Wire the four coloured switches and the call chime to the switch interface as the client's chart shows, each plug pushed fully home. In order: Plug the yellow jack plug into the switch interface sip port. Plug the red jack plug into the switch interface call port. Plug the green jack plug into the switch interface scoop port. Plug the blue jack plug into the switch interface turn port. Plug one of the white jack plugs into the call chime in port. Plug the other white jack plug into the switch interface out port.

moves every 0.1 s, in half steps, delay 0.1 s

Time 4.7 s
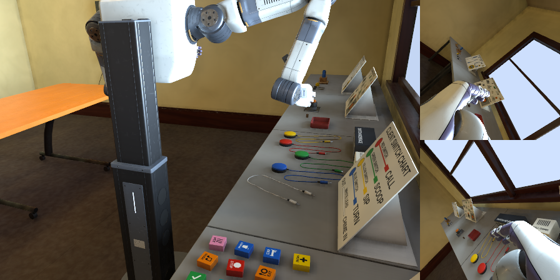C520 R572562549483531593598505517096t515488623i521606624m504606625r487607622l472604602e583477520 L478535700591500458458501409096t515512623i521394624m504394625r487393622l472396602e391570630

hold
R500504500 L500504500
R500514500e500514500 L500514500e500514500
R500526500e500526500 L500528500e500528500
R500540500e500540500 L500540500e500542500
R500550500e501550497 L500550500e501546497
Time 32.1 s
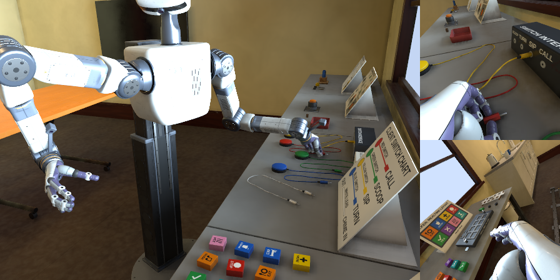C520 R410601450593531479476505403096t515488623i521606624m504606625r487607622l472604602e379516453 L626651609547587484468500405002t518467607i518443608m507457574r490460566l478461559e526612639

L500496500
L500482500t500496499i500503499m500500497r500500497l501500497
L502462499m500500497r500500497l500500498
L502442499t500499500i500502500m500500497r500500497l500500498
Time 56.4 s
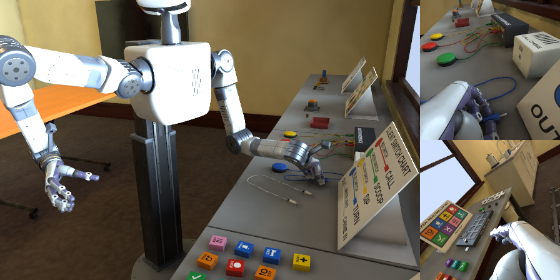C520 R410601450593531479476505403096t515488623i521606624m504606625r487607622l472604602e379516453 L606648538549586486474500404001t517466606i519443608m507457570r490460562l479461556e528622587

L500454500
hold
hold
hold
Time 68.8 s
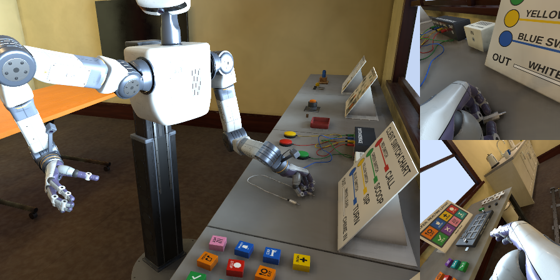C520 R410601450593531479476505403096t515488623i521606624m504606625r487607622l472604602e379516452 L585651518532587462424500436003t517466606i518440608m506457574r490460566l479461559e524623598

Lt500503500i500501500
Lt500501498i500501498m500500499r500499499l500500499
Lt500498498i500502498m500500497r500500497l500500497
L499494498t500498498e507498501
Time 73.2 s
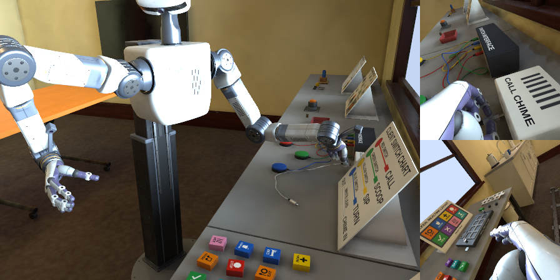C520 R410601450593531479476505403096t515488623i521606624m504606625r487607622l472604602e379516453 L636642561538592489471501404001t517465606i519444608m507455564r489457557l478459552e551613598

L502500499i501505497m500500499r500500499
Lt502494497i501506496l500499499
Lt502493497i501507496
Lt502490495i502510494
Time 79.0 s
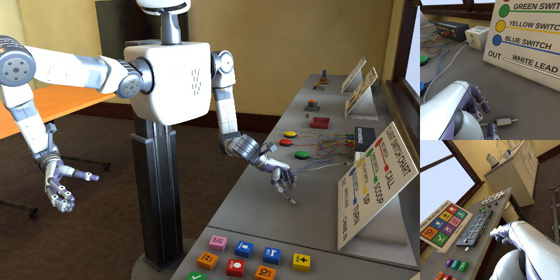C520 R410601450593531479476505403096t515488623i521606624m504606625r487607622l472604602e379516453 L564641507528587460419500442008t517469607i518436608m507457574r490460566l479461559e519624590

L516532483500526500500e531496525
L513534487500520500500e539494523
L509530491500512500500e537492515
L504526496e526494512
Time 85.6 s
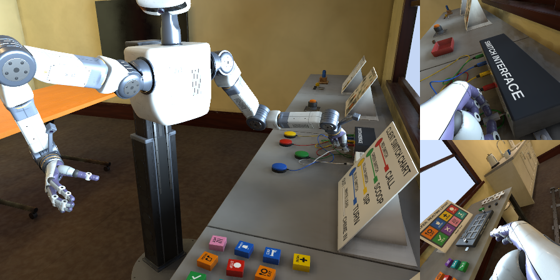C520 R410601450593531479476505403096t515488623i521606624m504606625r487607622l472604602e379516452 L651642598538592487468500405000t519465606i519444608m507455564r490458557l478459552e554607623

hold
Lt501495498i501505497
Li501506497r500499499l500499499
Lt501494497i501507496m500500499
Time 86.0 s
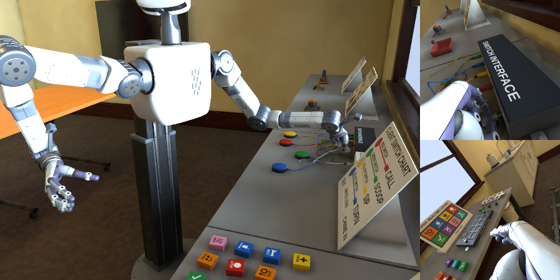C520 R410601450593531479476505403096t515488623i521606624m504606625r487607622l472604602e379516452 L652642598538592487468500405000t518465606i519444608m507455564r490458557l478459552e554606622

Lt501491495i502509494
L504500498t502484491i503515490m500500501l501500501
Lt503479487i505519486m500500501l501500500
L509498495i504520485m499500500
L511498495t503479487m500500499
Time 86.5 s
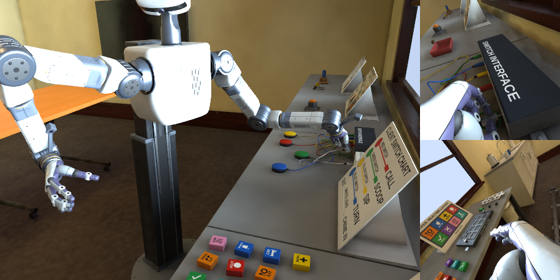C520 R410601450593531479476505403096t515488623i521606624m504606625r487607622l472604602e379516452 L652642598538592487468500405000t518464606i519444608m507455564r490457556l478458552e555606622

L517498494i505521485
L519500493
L522498491i505521484r500500499
L522498491
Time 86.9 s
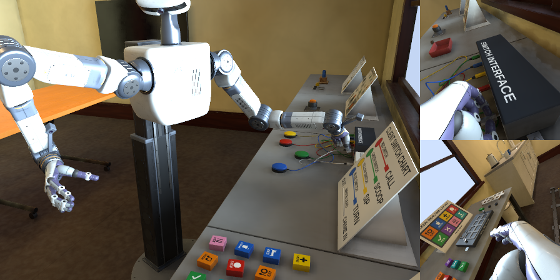C520 R410601450593531479477505403096t515488623i521606624m504606625r487607622l472604602e379516452 L654642597537592487468500405000t516463606i518444609m507455563r490457556l479458551e556606621

L520498490
L514500493
L505498497
L500500500
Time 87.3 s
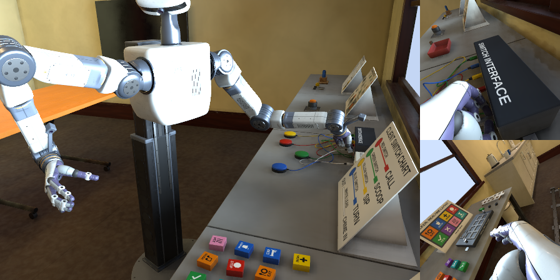C520 R410601450593531479477505403096t515488623i521606624m504606625r487607622l472604602e379516452 L655642596537592487468500405000t515463605i518443609m507455563r490457556l479458551e557605619

L496500500
L492500502
hold
L494498501
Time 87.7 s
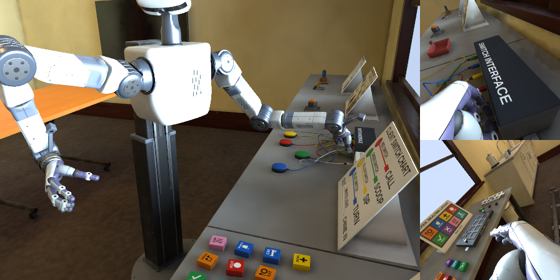C520 R410601450593531479476505403096t515488623i521606624m504606625r487607622l472604602e379516453 L655642597538592487468500405000t516463606i518444609m507455563r490457556l479458551e556606620

hold
hold
L496498500t502484490i503517489
L498498501t501494497i501506497
L498496501t500501500i500499500
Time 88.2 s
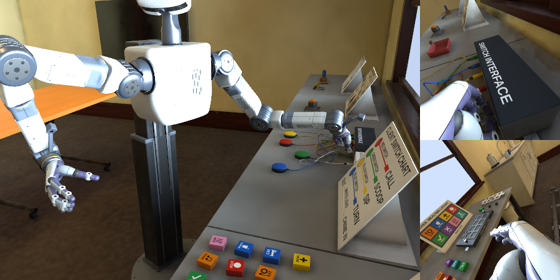C520 R410601450593531479476505403096t515488623i521606624m504606625r487607622l472604602e379516453 L655642597538592487468500405000t517463606i519444609m507455563r490457556l479458551e556606620

L501494502t500504500i499497499
L501494502t500506501i499495499
L499492503t499516501i498482498m500501505r500502504l500502502
L495476503t498519507i497474508m500502507r500501503l501503503e504492512
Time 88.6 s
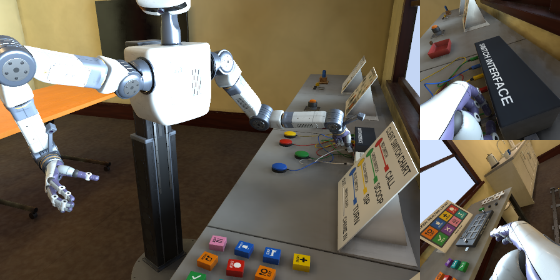C520 R410601450593531479476505403096t515488623i521606624m504606625r487607622l472604602e379516452 L655641597538592487468500405004t517466606i518441608m507455563r490457556l479458551e556606620

L488456506t497517508i497479508m500502508r500502507l500501504e505490518
L472430512t498512506m499500506r500500504l500501503e497490530
L454416519t499507503r500500504e489492539
L433414527m500499502r500500502l500500502e477494552
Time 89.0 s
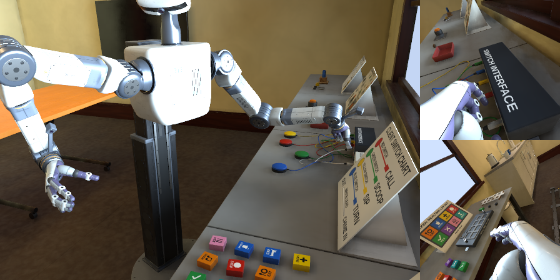C520 R410601450593531479476505403096t515488623i521606624m504606625r487607622l472604602e379516453 L652634598538592487468500405035t514487614i515416616m507457572r490459562l478460555e556604624

L417424535r500500502l500500502
L408434540t501501500m500500501r500500502
L408440540r500500502l500500502
L417448535r500501501l501500502
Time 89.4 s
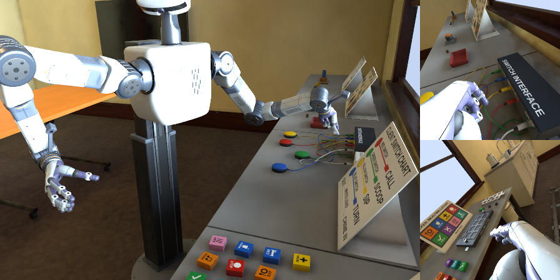C520 R410601450593531479476505403096t515488623i521606624m504606625r487607622l472604602e379516453 L637618604538591487468500405040t514490615i515415616m506456574r490459565l478461557e550604634

L428456530r500501501e467496537
L445466524
L460476518
L479488511
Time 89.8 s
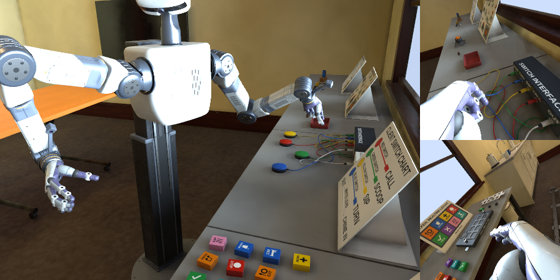C520 R410601450593531479476505403096t515488623i521606624m504606625r487607622l472604602e379516452 L623609610538592487468500405040t515491615i515415616m506456574r490460566l479461559e542604642

hold
hold
hold
hold
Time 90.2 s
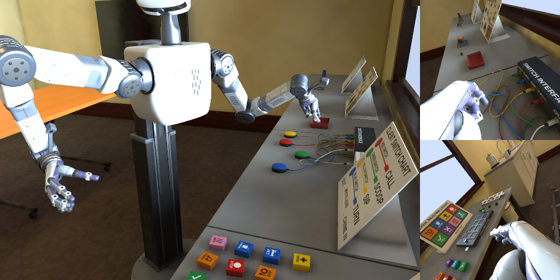C520 R410601450593531479476505403096t515488623i521606624m504606625r487607622l472604602e379516453 L620607611538592487468500405040t515491615i515415616m506456574r490460566l479461559e541604643

hold
hold
hold
hold
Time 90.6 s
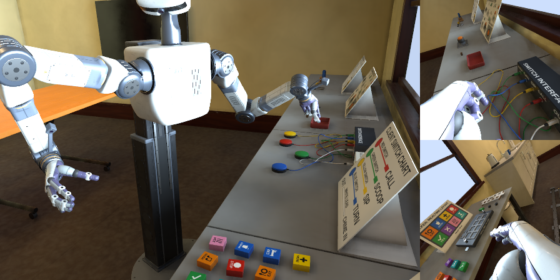C520 R410601450593531479476505403096t515488623i521606624m504606625r487607622l472604602e379516453 L620607611538592487468500405040t515491615i515415616m506456574r490460566l479461559e541604643

hold
hold
hold
hold
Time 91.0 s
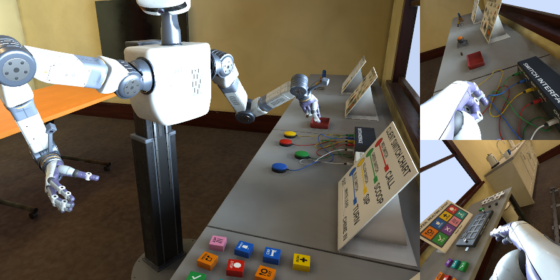C520 R410601450593531479476505403096t515488623i521606624m504606625r487607622l472604602e379516453 L620607611538592487468500405040t515491615i515415616m506456574r490460566l479461559e541604643

done
